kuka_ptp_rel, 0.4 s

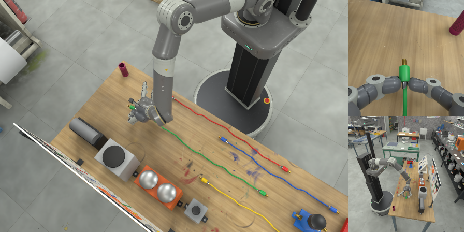R joints 11 66 21 92 112 -72 71, 660 -139 52, 14 -69 -71, -95 -30 10, 10, tips 0 -20 158, 30 126 155, 0 14 161, -30 125 157. Torso joints 942. Base. Camera 823 460 1297, -21 -32 -92, -75 66 -7

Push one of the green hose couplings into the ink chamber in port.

PTP_REL {A1 8.06, A2 -8.09, A3 -1.95, A4 12.22, A5 -23.48, A6 9.18, A7 -1.42}
GRIP(0.0)
